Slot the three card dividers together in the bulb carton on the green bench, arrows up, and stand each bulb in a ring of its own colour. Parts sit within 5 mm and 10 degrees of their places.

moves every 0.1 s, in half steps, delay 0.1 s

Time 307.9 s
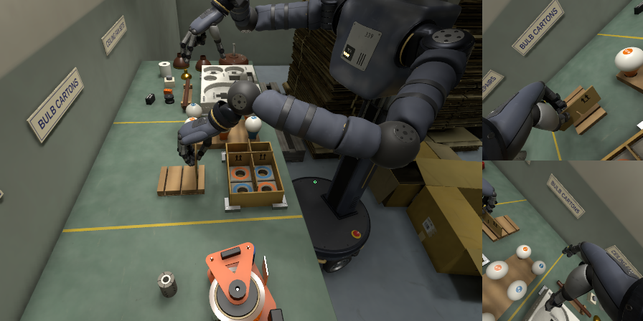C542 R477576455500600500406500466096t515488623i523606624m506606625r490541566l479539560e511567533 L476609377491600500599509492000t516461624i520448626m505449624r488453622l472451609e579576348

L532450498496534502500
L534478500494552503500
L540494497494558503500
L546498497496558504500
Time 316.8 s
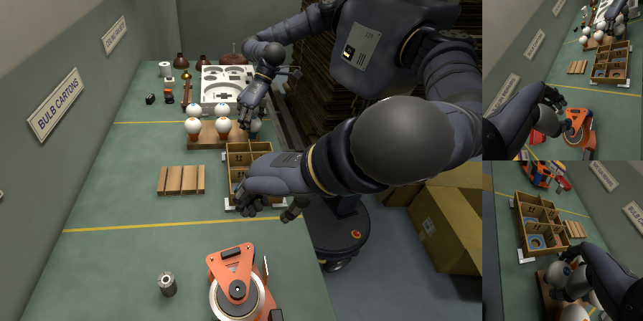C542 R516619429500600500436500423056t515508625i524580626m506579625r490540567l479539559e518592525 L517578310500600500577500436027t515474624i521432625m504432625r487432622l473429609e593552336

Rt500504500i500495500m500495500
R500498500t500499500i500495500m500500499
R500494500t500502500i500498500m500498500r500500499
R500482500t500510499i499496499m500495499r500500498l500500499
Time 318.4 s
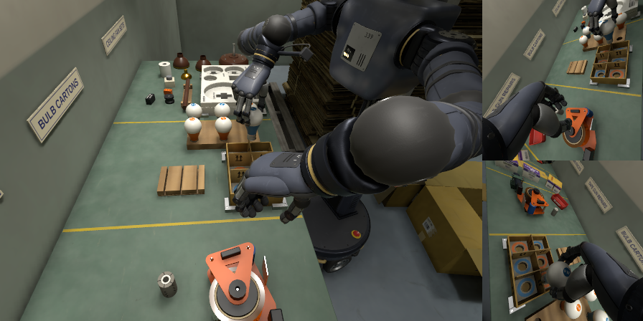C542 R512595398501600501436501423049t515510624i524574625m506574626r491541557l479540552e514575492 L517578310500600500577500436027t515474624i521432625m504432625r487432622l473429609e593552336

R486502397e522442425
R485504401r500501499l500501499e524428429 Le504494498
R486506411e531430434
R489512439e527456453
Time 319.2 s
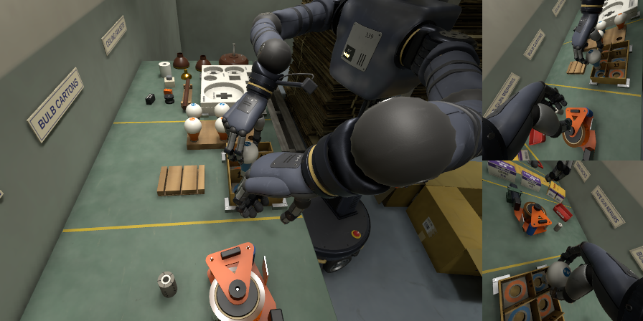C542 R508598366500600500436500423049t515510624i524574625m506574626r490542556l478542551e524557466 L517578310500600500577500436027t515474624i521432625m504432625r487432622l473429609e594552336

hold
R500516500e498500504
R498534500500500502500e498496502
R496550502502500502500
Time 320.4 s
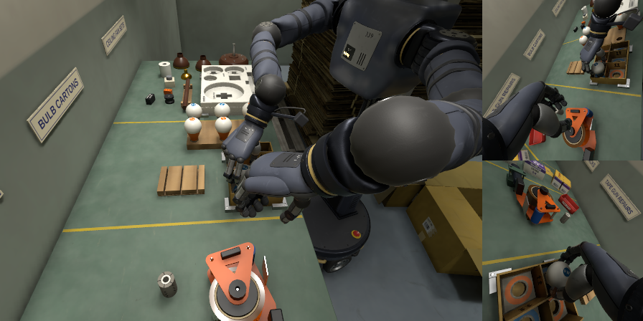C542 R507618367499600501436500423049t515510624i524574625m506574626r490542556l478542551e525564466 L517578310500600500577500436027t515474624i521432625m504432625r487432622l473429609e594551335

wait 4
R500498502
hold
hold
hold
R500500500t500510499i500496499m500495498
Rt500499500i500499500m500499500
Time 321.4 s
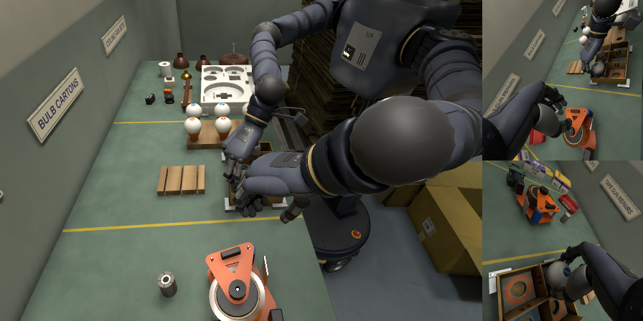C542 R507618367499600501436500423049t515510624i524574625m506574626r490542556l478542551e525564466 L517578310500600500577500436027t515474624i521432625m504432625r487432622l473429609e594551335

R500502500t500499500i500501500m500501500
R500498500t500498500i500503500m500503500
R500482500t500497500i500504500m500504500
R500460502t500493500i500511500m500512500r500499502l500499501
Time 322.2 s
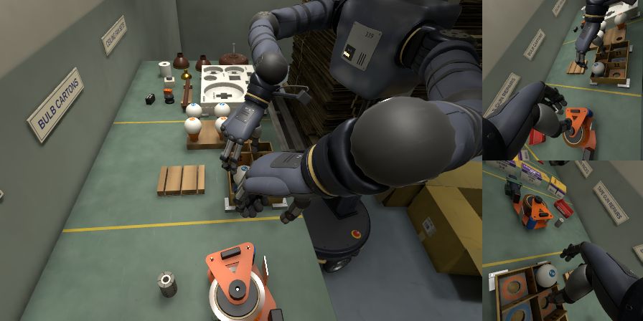C542 R506604370498600501436500423078t515499624i524592625m506592626r490540561l478540554e523557469 L517578310500600500577500436027t515474624i521432625m504432625r487432622l473429609e594551335

R472494606r500500502e449508600
R470500610500500498500r500500502l501500504e456508608
R472502608r500500502e466506605
R474500606500500498500r500500502
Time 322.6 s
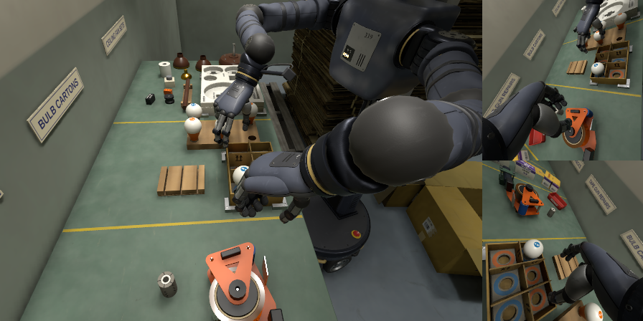C542 R500602392499600500436499423077t515501624i524593625m506593626r490540564l479539559e512556489 L517578310500600500577500436027t515474624i521432625m504432625r487432622l473429609e593552336

R474502606r500500502
R472504608
R473506602500500498500
R478514591
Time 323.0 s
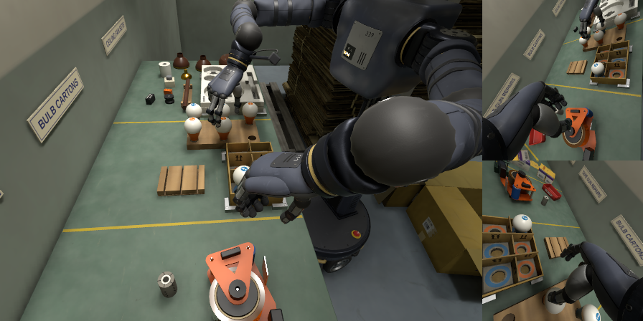C542 R495602415499600500436499423077t515501624i524593625m506593626r490540566l479539560e508557513 L517578310500600500577500436027t515474624i521432625m504432625r487432622l473429609e594551335

R485526560
R493532529
R497522508
hold
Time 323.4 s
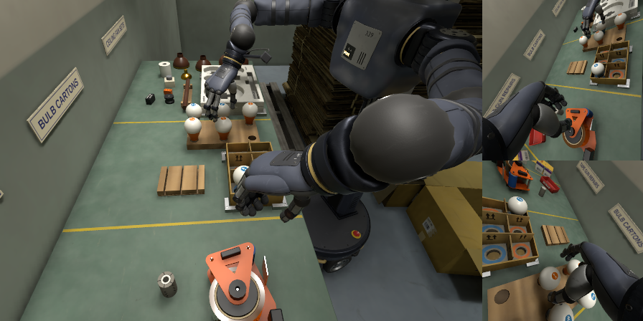C542 R492608426500600500436500423077t515501624i524593625m506593626r490540566l479539560e509560526 L517578310500600500577500436027t515474624i521432625m504432625r487432622l473429609e594551335

R500500500
hold
R500502502t500504500i500496500m500496500
R500510500t500505500i500495500m500495500
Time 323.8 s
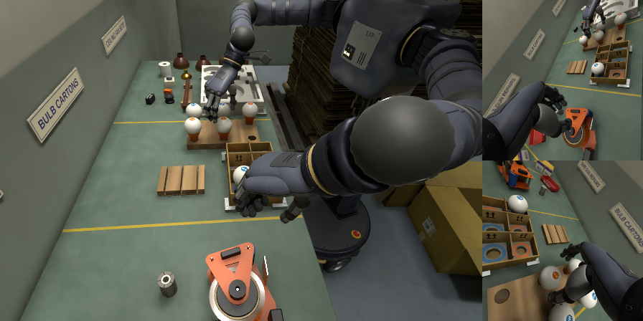C542 R492608426500600500436500423077t515501624i524593625m506593626r490540566l479539560e509560527 L517578310500600500577500436027t515474624i521432625m504432625r487432622l473429609e594551335

R500522500t500505500i500495500
R500538500t500505500i500495500m500495500
R500546500t500505500i500495500m500495500
R500540500t500504500i500495500m500495500
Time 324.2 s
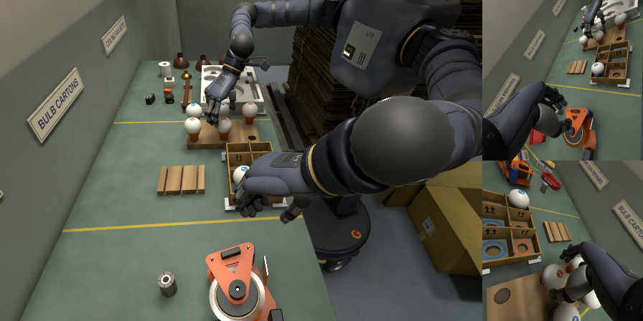C542 R492614426500600500436500423064t515507624i524586625m506587626r490540566l479539560e509562527 L517578310500600500577500436027t515474624i521432625m504432625r487432622l473429609e594551335

R500530500t500504500i500495500m500495500
R500516500t500504500i500495500m500495500
Rt500504500i500495500m500494500
Rt500504500i500495500m500494500
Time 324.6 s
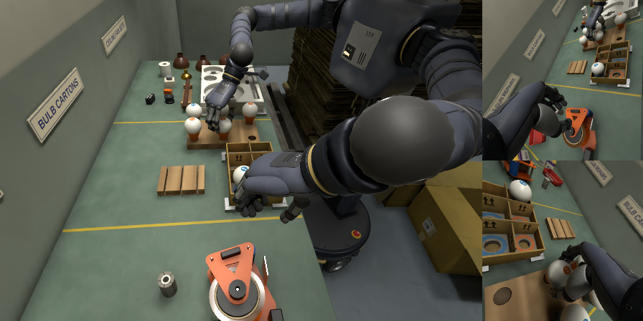C542 R492619426500600500436500423053t515512624i524580625m506580626r490540566l479539560e510566526 L517578310500600500577500436027t515474624i521432625m504432625r487432622l473429609e594551335

Rt500499500i499500500m500494500
R502496500t500505500i499498500m500498499
R502480500t500513499i499496499m500496498r500501498l500500498
R500460500t501520498i500492499m500494498r500500497
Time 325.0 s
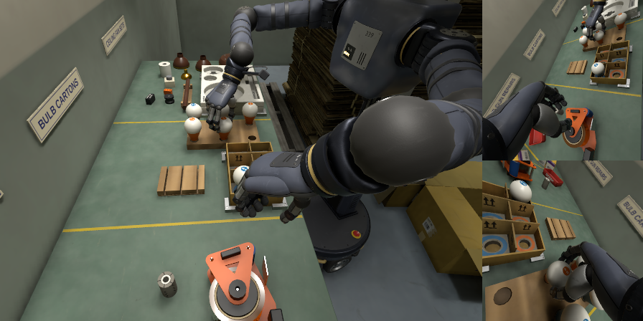C542 R492619426500600500436500423051t515511625i523578625m506577626r490540566l479539560e510566526 L517578310500600500577500436027t515474624i521432625m504432625r487432622l473429609e594551335

R500434502m500492498r500500497l501500497
R502414498t501518497i499490499m500490498r500500497
R507408475r500500497l501500498
R516420448r500500497l500500498
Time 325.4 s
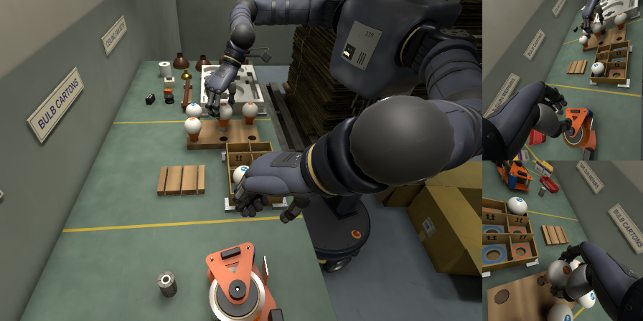C542 R492604426500600499436499423049t515514624i524578625m507577625r490540562l479540556e509559526 L517578310500600500577500436027t515474624i521432625m504432625r487432622l473429609e594551335

R527452420r500500497l500500498
R533482404
R536498395r500501497l500501498
R534500395
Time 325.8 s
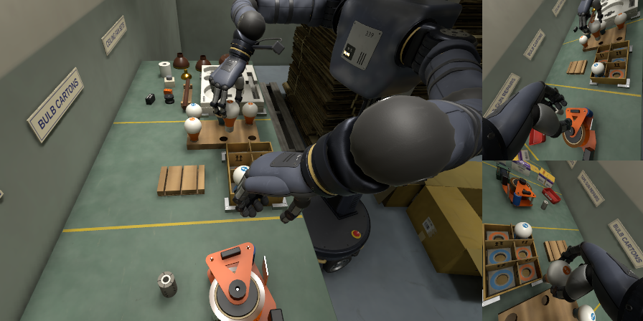C542 R498595408500600500436500423049t515513624i523577625m507577625r491540559l479540554e508553511 L517578310500600500577500436027t515474624i521432625m504432625r487432622l473429609e594551335

R535502399
R532504410m500491498r499501499l500501498
R525512435
R514520462
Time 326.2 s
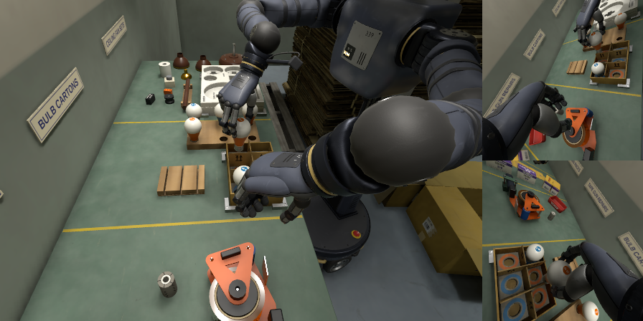C542 R505596387500600500436500423049t515513624i523577625m507577625r490541557l479541552e512552489 L517578310500600500577500436027t515474624i521432625m504432625r487432622l473429609e594551335

R504516485r500502499
hold
hold
hold
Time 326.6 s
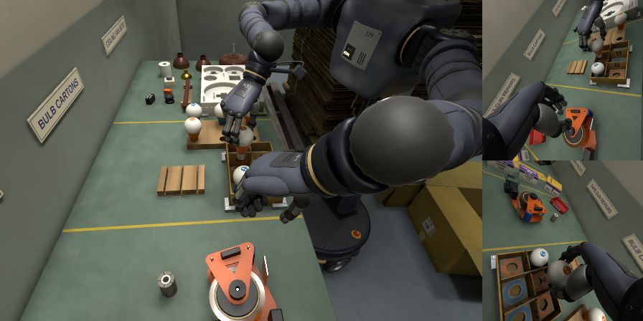C542 R506599384500600500436500423049t515513624i523577625m507577625r490543556l478541551e514553484 L517578310500600500577500436027t515474624i521432625m504432625r487432622l473429609e594551335

R500516502498500500500
R498534502498500498500
R498552504498500496500
R498560504496500498500
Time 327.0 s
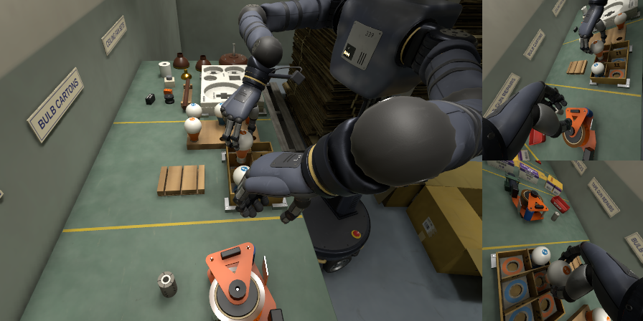C542 R506603384501600499436500423049t515513624i523577625m507577625r490543556l478541551e514556485 L517578310500600500577500436027t515474624i521432625m504432625r487432622l473429609e594551335

R500556504
R502544502
R502536500
R500530500
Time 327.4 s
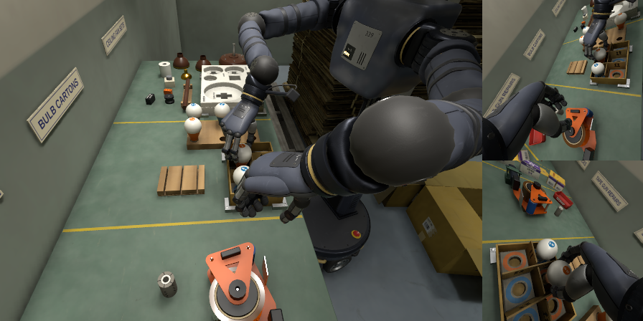C542 R506615385501600497436499423049t515513624i523577625m507577625r490543556l478541551e514562486 L517578310500600500577500436027t515474624i521432625m504432625r487432622l473429609e594551335

R500516500
R500504500
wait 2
R500500500t501509499i500495499m500496499
R500502500t501500500i500499500m500499500
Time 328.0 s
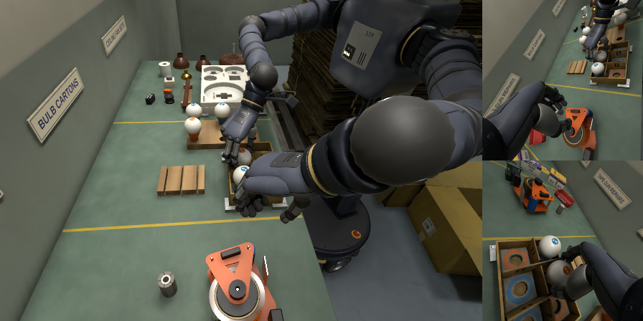C542 R506618384501600497436499423049t515513624i524577625m507577625r490543556l478541551e514564486 L517578310500600500577500436027t515474624i521432625m504432625r487432622l473429609e594551335

Rt500499500i500502500m500502500
R500498502t500498500i500503500m500503500
R500482502t500497500i500504500m500504500
R500464502t499493500i500508500m500509500r500499502l500499501
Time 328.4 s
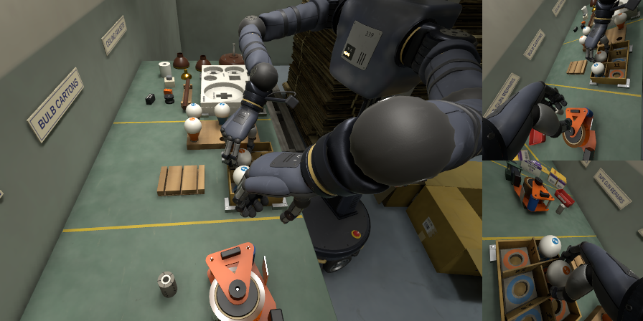C542 R506618384501600497436499423054t516510624i524580625m507579625r490543556l478541551e514564486 L517578310500600500577500436027t515474624i521432625m504432625r487432622l473429609e594551335

R496440502t500490500i500512500m500513500r500497503l501497503e495476507
R491426509t500493500r500499505l500498505
R468440534r500499503
R442466559502500500500r500500502l500500502
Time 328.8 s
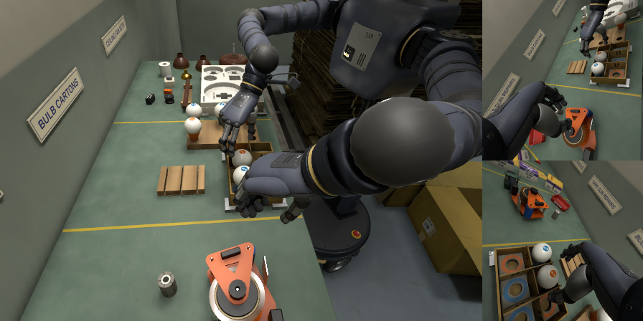C542 R505605386501600497436498423075t515501624i524592625m507592626r490541560l478539555e513559487 L517578310500600500577500436027t515474624i521432625m504432625r487432622l473429609e594552335

R430488572r500500502l501500502
R428496575r500500502
R428502573502500500500r500500502
R430500572502500502500r500500502l500500502
